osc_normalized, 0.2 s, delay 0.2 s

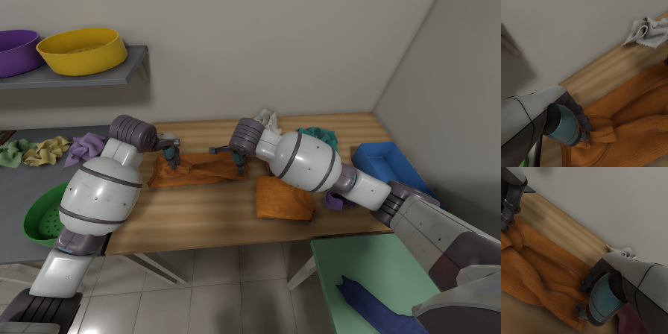R 674 -99 25, -10 1 -99, 99 -14 -10, 23, tips 22 36 153, 30 80 154, 6 79 154. L 738 148 43, -9 2 -100, -99 14 9, 0, tips 20 -51 154, 32 -65 155, 3 -62 155. Base. Head -14 51. Camera 197 -18 618, 61 -15 -78, -24 -97 0

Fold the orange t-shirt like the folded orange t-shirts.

[0.000, 0.000, 0.000, 0.000, 0.000, 0.000, 0.75, 0.000, 0.006, 0.000, 0.000, 0.000, 0.000, 0.000, 0.000, 0.000, 0.000, 0.000, 0.000, 0.000, 0.000, 0.000, 1.00, 0.000, 0.000, 0.000, 0.000, 0.000, 0.000, 0.000, 0.000, 0.000, 0.000, 0.000, 0.000, 0.000, 0.000]
